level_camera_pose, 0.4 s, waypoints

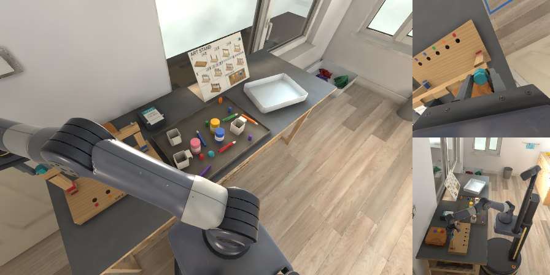R -566 554 281, 1 100 0, -88 0 -47, 40. Base. Camera 784, 0 80 60, 100 0 0
R359638320501600500412500453040 B500500500

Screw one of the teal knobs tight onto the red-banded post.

R359639320501600500429501429024
